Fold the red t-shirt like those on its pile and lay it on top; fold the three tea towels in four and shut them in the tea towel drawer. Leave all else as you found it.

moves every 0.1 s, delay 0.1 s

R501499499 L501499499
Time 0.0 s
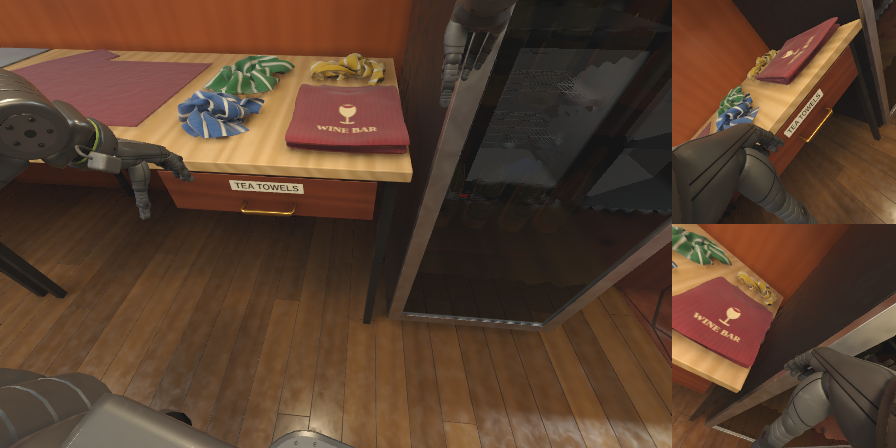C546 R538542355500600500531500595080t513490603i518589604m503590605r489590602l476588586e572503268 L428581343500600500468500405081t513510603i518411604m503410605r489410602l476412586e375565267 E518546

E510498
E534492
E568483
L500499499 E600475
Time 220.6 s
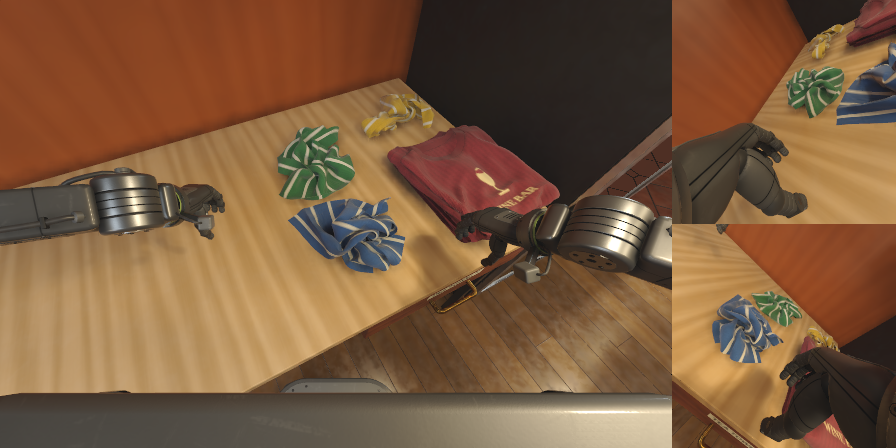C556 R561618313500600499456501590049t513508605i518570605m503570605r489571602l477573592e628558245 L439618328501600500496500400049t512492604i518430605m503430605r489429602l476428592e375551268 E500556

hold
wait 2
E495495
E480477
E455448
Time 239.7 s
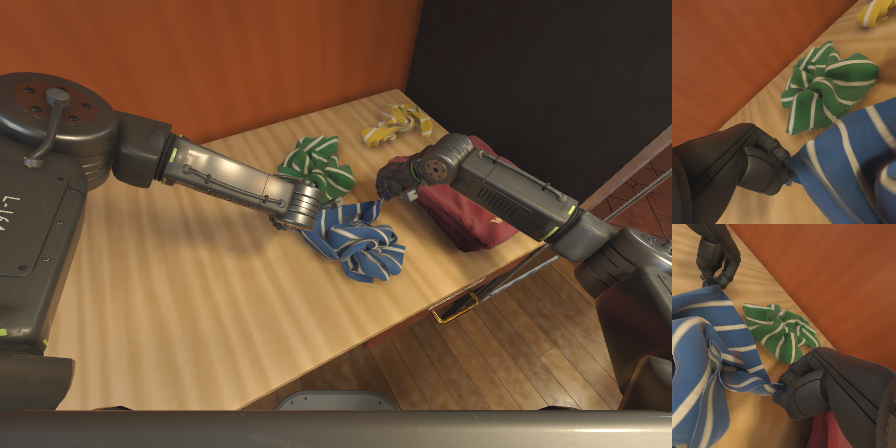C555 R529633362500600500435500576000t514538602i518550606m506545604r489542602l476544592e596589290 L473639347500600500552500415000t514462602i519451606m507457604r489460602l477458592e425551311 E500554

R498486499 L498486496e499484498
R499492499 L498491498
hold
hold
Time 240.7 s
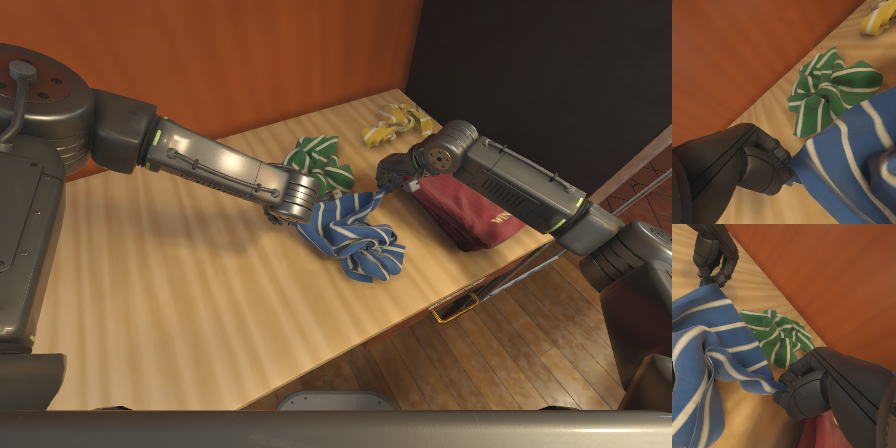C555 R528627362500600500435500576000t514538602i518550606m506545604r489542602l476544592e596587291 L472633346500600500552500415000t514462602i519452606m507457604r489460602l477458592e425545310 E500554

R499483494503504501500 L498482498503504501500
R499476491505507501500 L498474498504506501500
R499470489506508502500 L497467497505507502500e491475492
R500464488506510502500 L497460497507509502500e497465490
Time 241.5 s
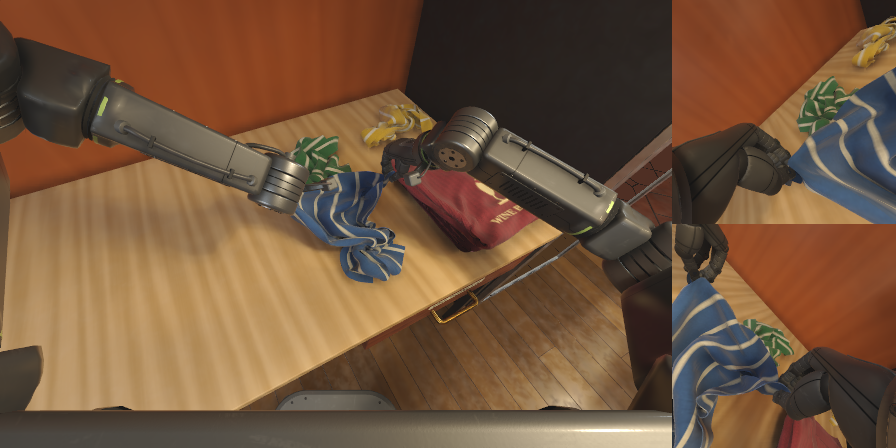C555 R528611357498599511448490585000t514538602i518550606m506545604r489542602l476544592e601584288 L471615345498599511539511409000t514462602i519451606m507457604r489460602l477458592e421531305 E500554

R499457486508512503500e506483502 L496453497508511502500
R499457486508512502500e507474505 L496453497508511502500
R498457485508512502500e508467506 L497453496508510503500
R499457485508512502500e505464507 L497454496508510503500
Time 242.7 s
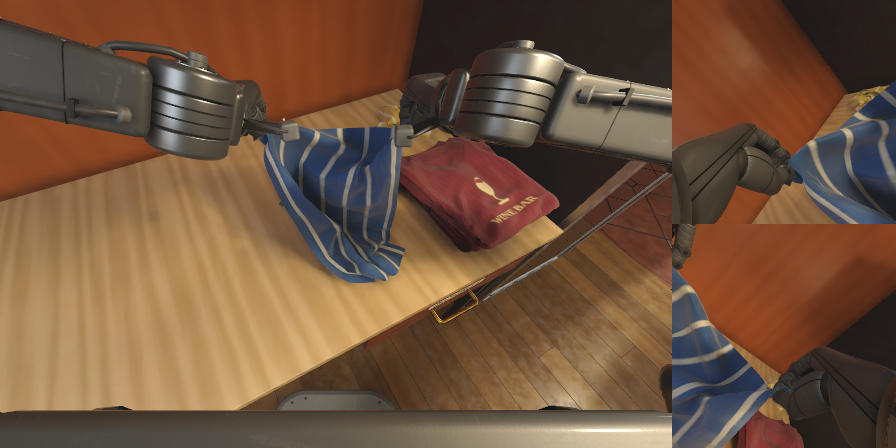C555 R527571345499593536484464592000t514539602i518550606m506545604r489542602l477543592e605547291 L468572344499594535505535407000t514462602i519452606m507457604r489460602l477458592e403511283 E500554

R500486495e497476496 L499485498
R500492497501502500500e499485497 L500491499502502500500
Re499493499
hold
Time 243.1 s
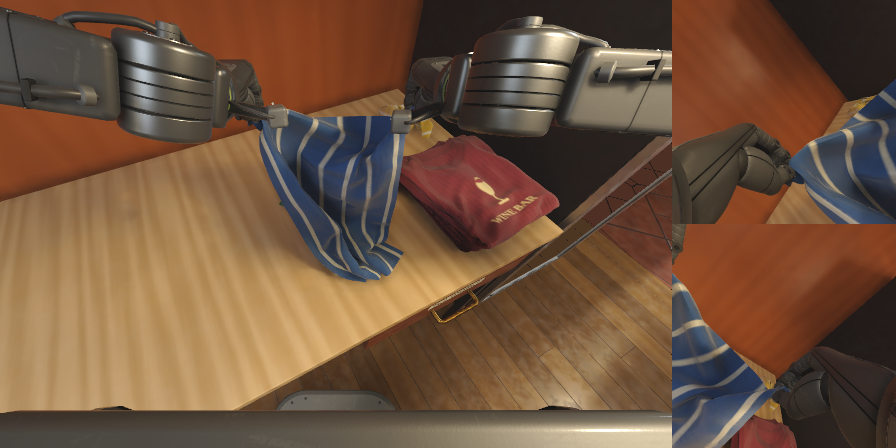C555 R527566344500592539490461592000t514539602i518550606m506545604r489542602l477543592e605537289 L468566344500592539501539408000t514462602i519452606m507457604r489460602l477458592e401510280 E500554

hold
hold
hold
hold
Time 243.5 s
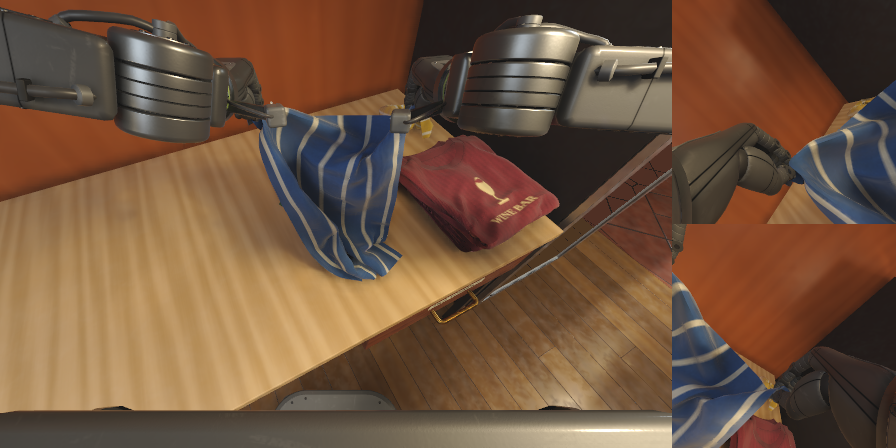C555 R527566344500592539490461592000t514539602i518550606m506545604r489542602l477543592e604537289 L468566344500592539500539408000t514462602i519452606m507457604r489460602l477458592e401510279 E500554

R500499498
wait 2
R500499498
R500496498e500497500 L501496498e501497502
R500489498e500490500 L501490498e501491502
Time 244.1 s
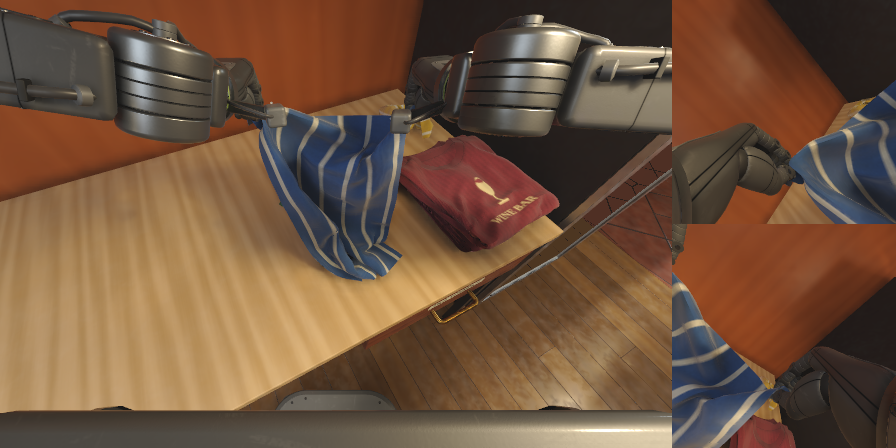C555 R527566343500592539490461592000t514539602i518550606m506545604r489542602l477543592e604537289 L468566344500592539501539408000t514462602i519452606m507457604r489460602l477458592e401510279 E500554

R500480499e500481500 L500481499e501482501
R500472499e500474500 L500472499e500475500
R500465499e499470500 L500465499e500470498
R499466498e500470500 L500466498e500470499
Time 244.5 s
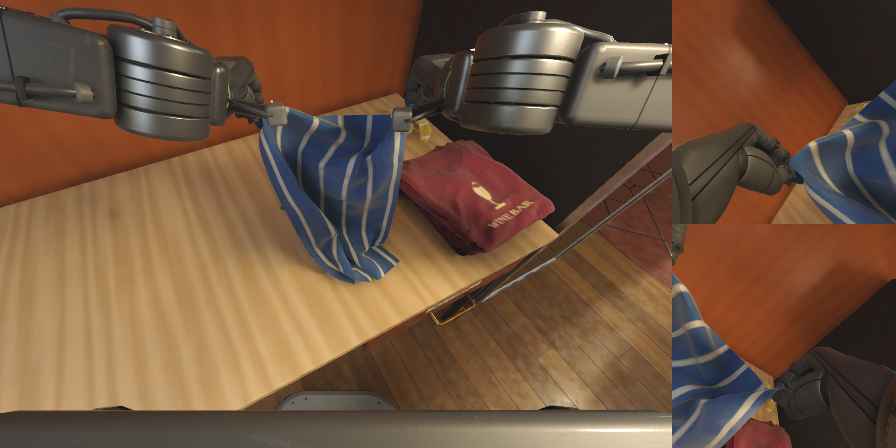C555 R527565343500592539490461592000t514539602i518550606m506545604r489542602l477543592e604537289 L468565344500592539501539408000t514462602i519452606m507457604r489460602l477458592e401511279 E500554

R499468498e500471500 L500468498e500471500
R500470499e500471500 L500470499e500472501
R500472499e500472500 L500471499e500472501
R500472499e500473500 L499472499e500472501
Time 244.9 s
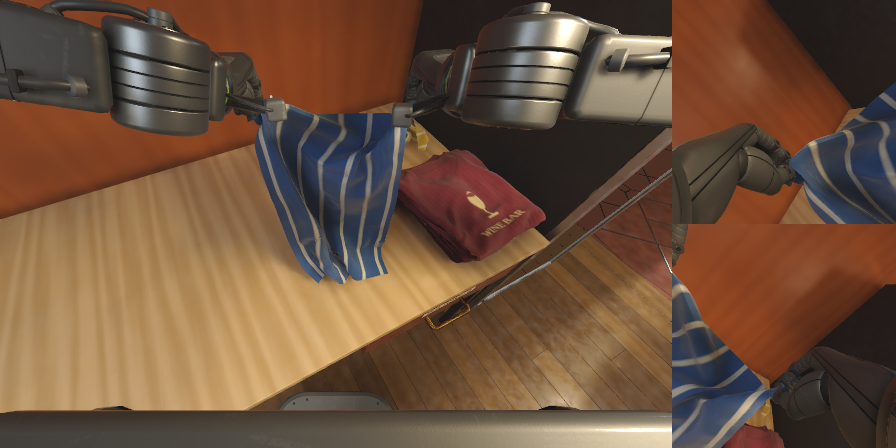C555 R527564343500592539490461592000t514539602i518550606m506545604r489542602l477543592e604537289 L468564344500592539501539408000t514462602i519452606m507457604r489460602l477458592e401510279 E500554

R500474499e500474501 L500474499e501473502
R500479499e500477501 L500479499e501476504
Re500485501
hold
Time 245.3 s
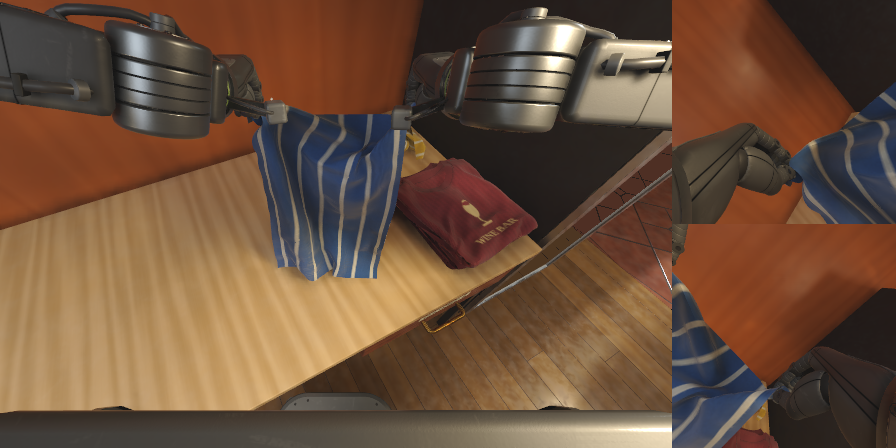C555 R527565343500592539490461592000t514539602i518550606m506545604r489542602l477543592e604537289 L468565344500592539501539408000t514462602i519452606m507457604r489460602l477458592e401510279 E500554

hold
hold
hold
hold
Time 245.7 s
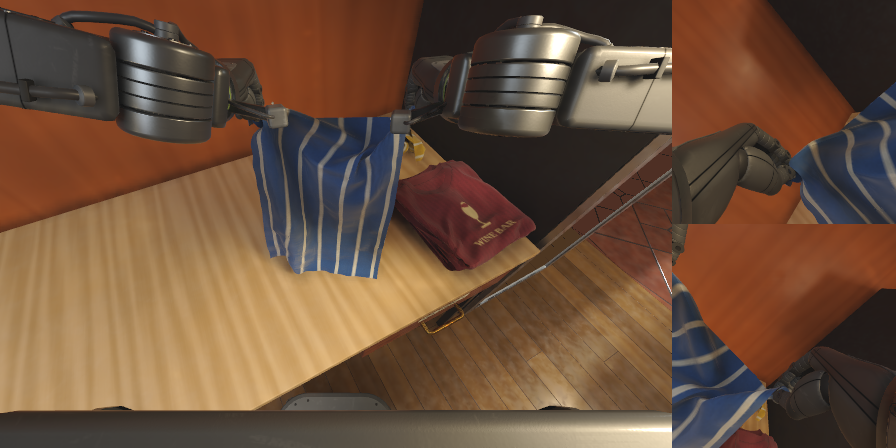C555 R527566343500592539490461592000t514539602i518550606m506545604r489542602l477543592e604537289 L468566344500592539501539408000t514462602i519452606m507457604r489460602l477458592e401510280 E500554

hold
hold
hold
hold
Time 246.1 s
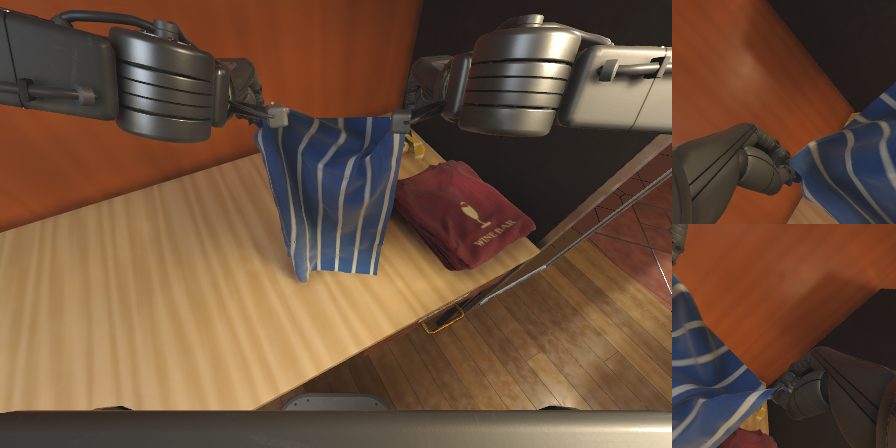C555 R527566343500592539490461592000t514539602i518550606m506545604r489542602l477543592e604536289 L468566344500592539501539408000t514462602i519452606m507457604r489460602l477458592e401510280 E500554

hold
hold
hold
hold
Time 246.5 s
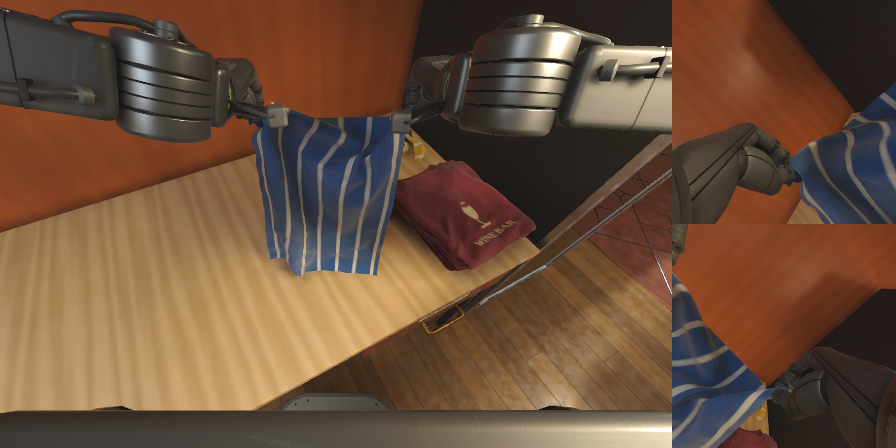C555 R527566343500592539490461592000t514539602i518550606m506545604r489542602l477543592e604536289 L468566344500592539501539408000t514462602i519452606m507457604r489460602l477458592e401510280 E500554

hold
hold
hold
hold
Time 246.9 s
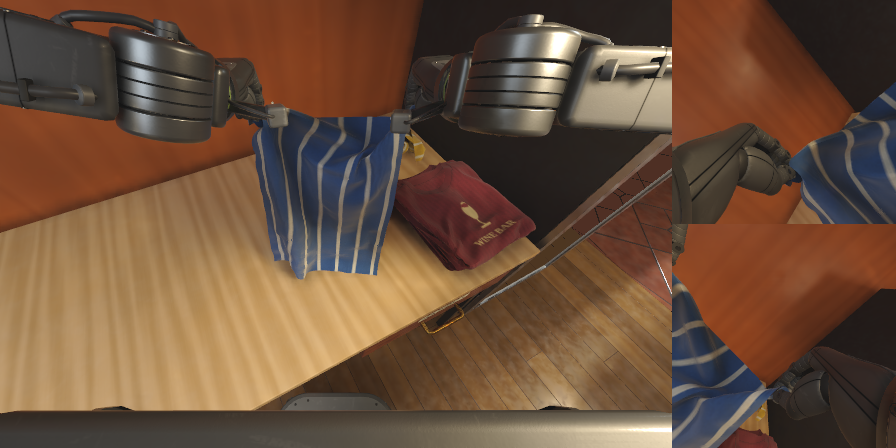C555 R527566343500592539490461592000t514539602i518550606m506545604r489542602l477543592e604536289 L468566344500592539501539408000t514462602i519452606m507457604r489460602l477458592e401510280 E500554

hold
hold
hold
hold
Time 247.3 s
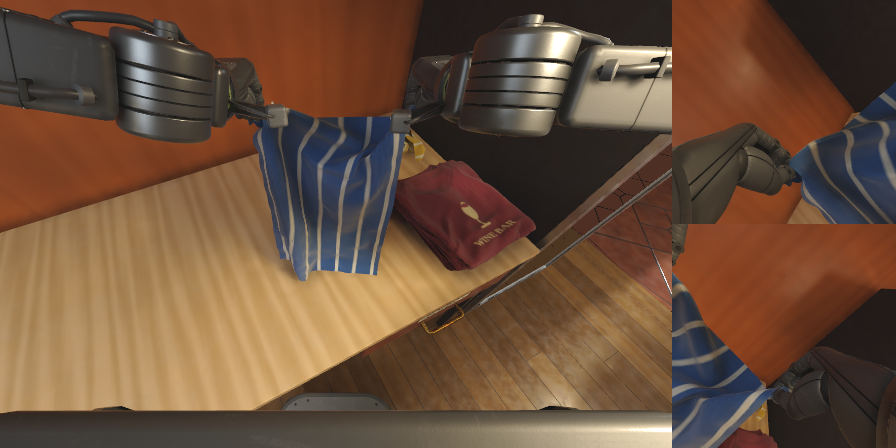C555 R527566343500592539490461592000t514539602i518550606m506545604r489542602l477543592e604536289 L468566344500592539501539408000t514462602i519452606m507457604r489460602l477458592e401510280 E500554

hold
hold
hold
hold
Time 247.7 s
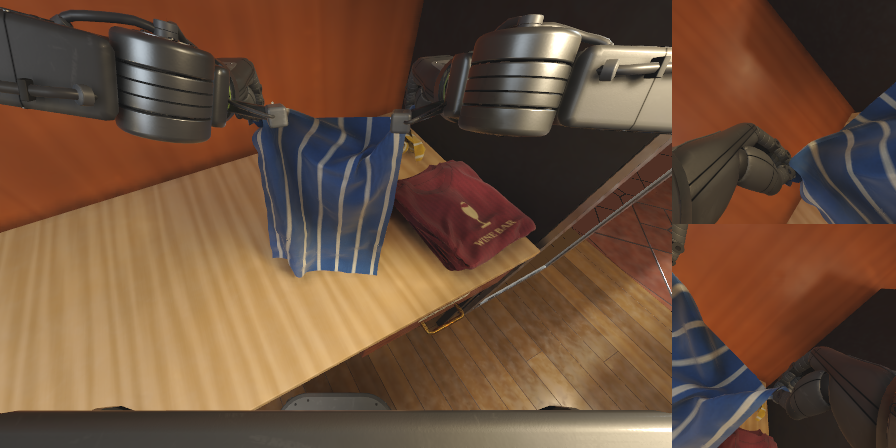C555 R527566343500592539490461592000t514539602i518550606m506545604r489542602l477543592e604536289 L468566344500592539501539408000t514462602i519452606m507457604r489460602l477458592e401510280 E500554

hold
hold
hold
hold
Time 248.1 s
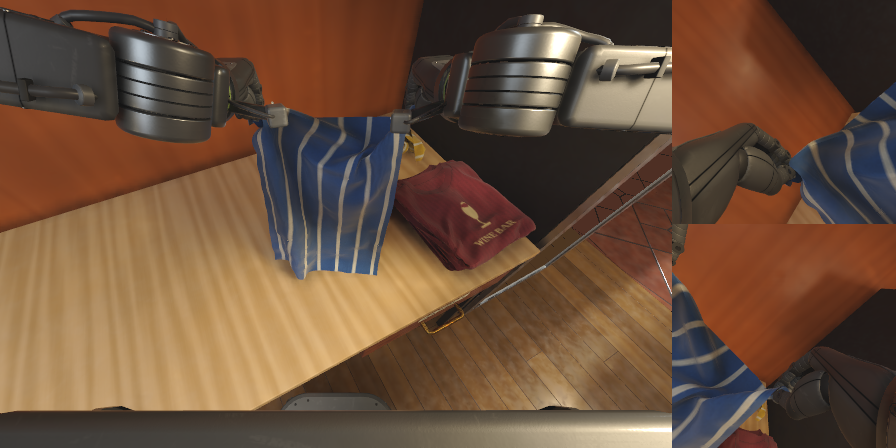C555 R527566343500592539490461592000t514539602i518550606m506545604r489542602l477543592e604536289 L468566344500592539501539408000t514462602i519452606m507457604r489460602l477458592e401510280 E500554

hold
hold
hold
hold
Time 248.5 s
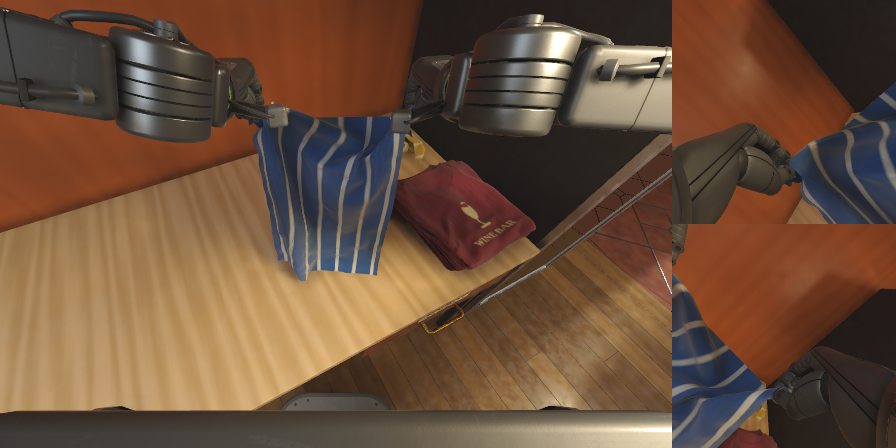C555 R527566343500592539490461592000t514539602i518550606m506545604r489542602l477543592e604536289 L468566344500592539501539408000t514462602i519452606m507457604r489460602l477458592e401510280 E500554

hold
hold
hold
R500499499500499500500 L499499499
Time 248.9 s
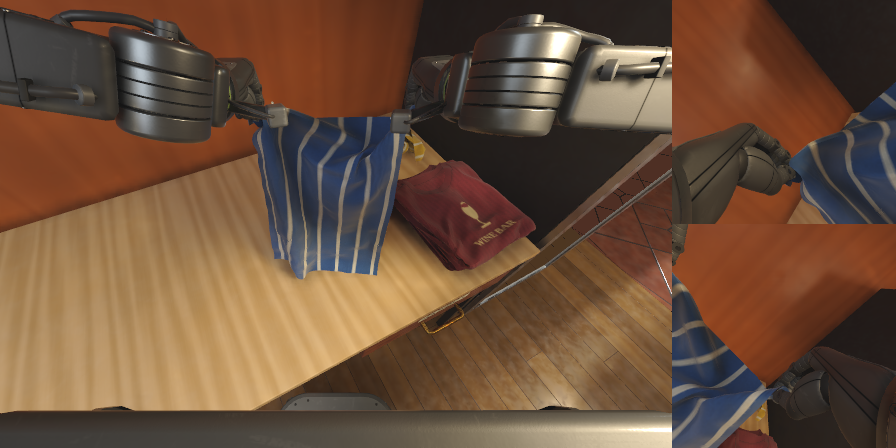C555 R527566343500592539490461592000t514539602i518550606m506545604r489542602l477543592e604536289 L468566344500592539501539408000t514462602i519452606m507457604r489460602l477458592e401510280 E500554

R500498501500497499500e501495497 L499498501
R502497503500493498500e505491491 L498497503500501501500
R503495506499490496500 L497495506499502501500
R504494509498486495500 L496494508499502501500
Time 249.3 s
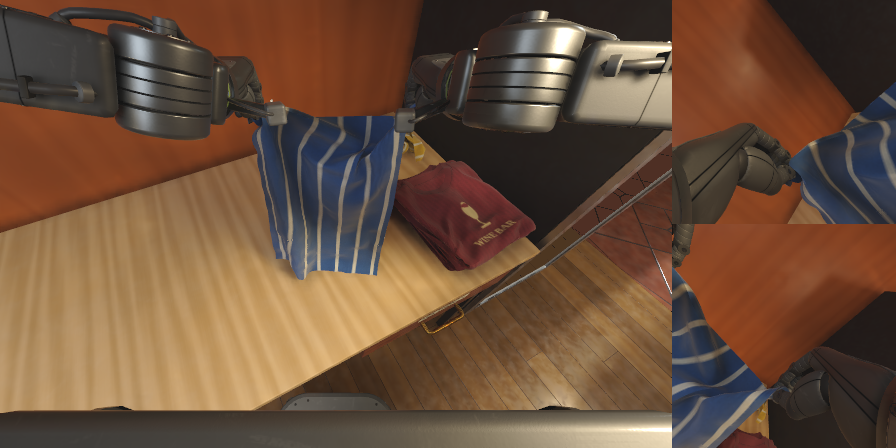C555 R527566344500592539485462591000t514539602i518550606m506545604r489542602l477543592e605535288 L468566344500592539500539408000t514462602i519452606m507457604r489460602l477458592e401510279 E500554

R504493511498483494500 L495493510499502501500
R505492512498481494500 L495492512499502501500
R505492513498481493500 L495492513499503501500e495506501
R505492513498480493500 L495492512499503501500e494509503
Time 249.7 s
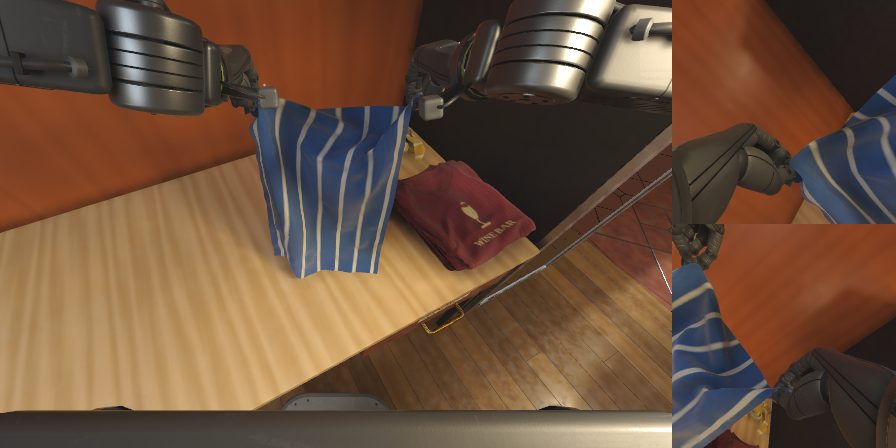C555 R529564348499593536466466588000t514539602i518550606m506545604r489542602l477543592e608535285 L467564348500593537497537407000t514462602i519452606m507457604r489460602l477458592e400510279 E500554

R505492513498480493500 L495492512499503501500e494510504
R505491513498480493500 L494492513
R505491513498480493500 L494492513499502501500
R505491513498480493500 L494492513499502501500
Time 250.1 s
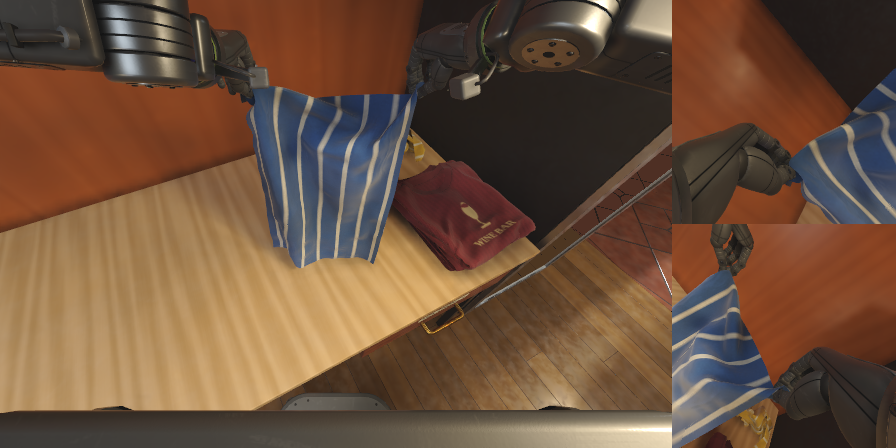C555 R530562352499594533445472579000t514539602i518550606m506545604r489542602l477543592e609535283 L465561353500593536494536407000t514462602i519452606m507457604r489460602l477458592e398513279 E500554

R505492513498480493500 L495492512499503501500
R505493512499482494500 L495493511
R504494510499485495500 L496493509500502501500
R502495507499488496500 L497495506
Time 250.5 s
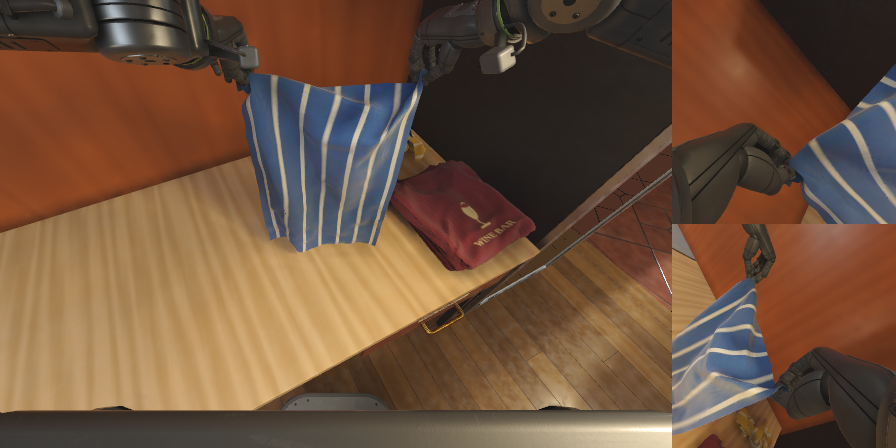C555 R532559357499595531428478566000t514539602i518550606m506545604r489542602l477543592e608535284 L463559357500594535491535407000t514462602i519452606m507457604r489460602l477458592e397514280 E500554

R502496504 L498496504500501501500
R501497502500495499500
hold
R500499499
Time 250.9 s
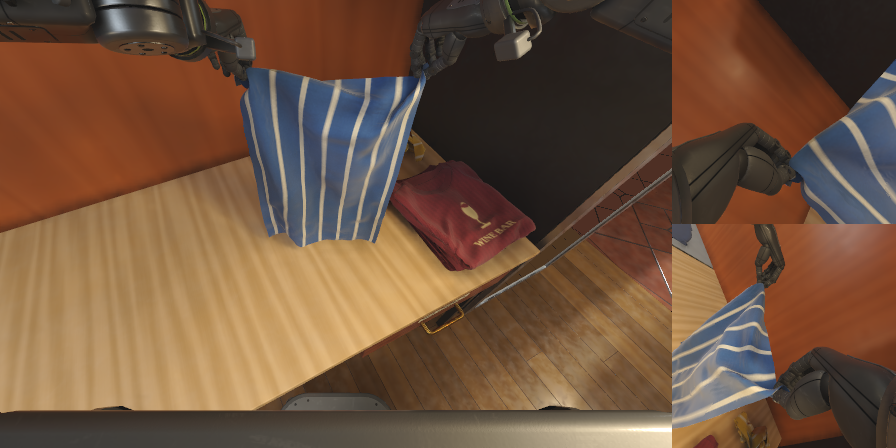C555 R533558358499595530422481560000t514539602i518550606m506545604r489542602l477543592e607535285 L463558358499594535490534407000t514462602i519452606m507457604r489460602l477458592e398514280 E500554

hold
hold
hold
hold
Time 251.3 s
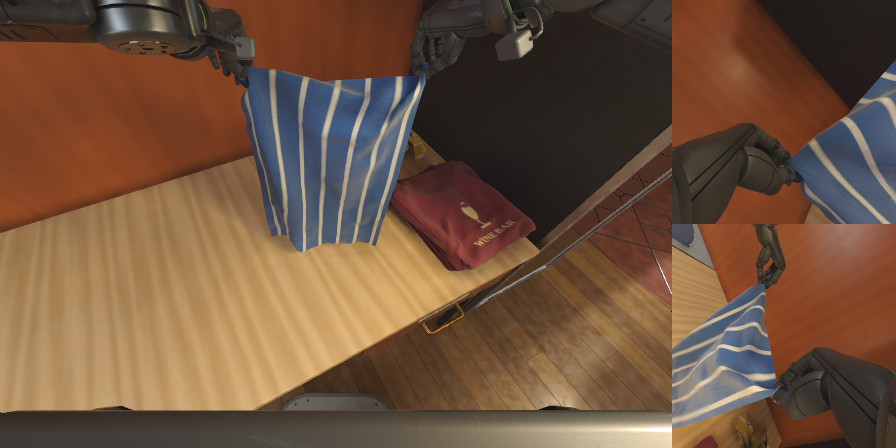C555 R533558359499595530422481559000t514539602i518550606m506545604r489542602l477543592e607535285 L463558358499594535490534407000t514462602i519452606m507457604r489460602l477458592e398514280 E500554

hold
hold
R500497499 L499497499
R500490499e498492502 L499490499e501491500
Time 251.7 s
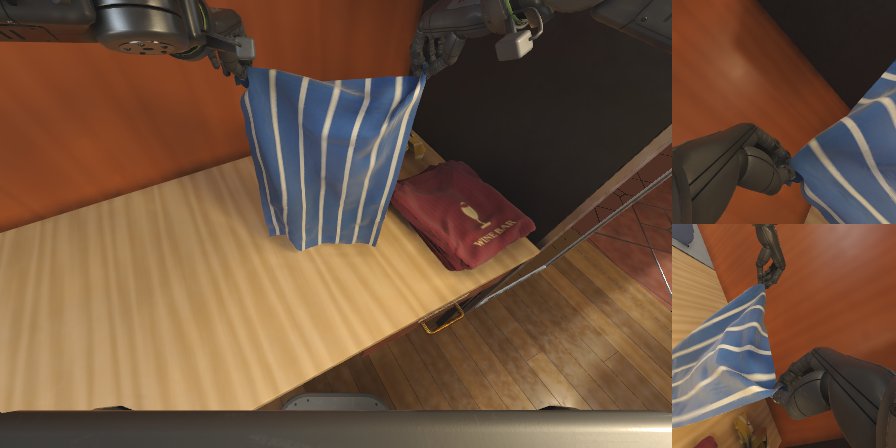C555 R533558359499595530422481559000t514539602i518550606m506545604r489542602l477543592e607535285 L463558358499594535490534407000t514462602i519452606m507457604r489460602l477458592e398514280 E500554

R500481498e498483502 L500481499e501482500
R499473498e498475502 L500473498e501474500
R499470498e498472502 L500470498e501472501
R500471498e498472502 L500471498e501472501
